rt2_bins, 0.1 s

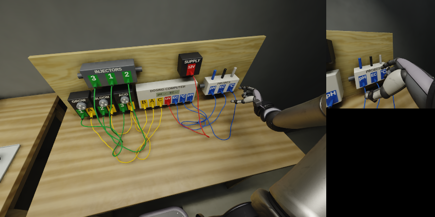R 500 -447 197, 76 44 -48, 61 -74 29, 48, tips 13 -2 104, 13 81 104, 5 36 62, -8 34 55. Base. Head -12 48. Camera 127 -20 603, 66 -14 -74, -21 -98 0

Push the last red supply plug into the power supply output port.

0 117 119 132 128 147 124 103 128 128 128 128 128 128 128 128 128 128 128 128 128 128 128 128 128
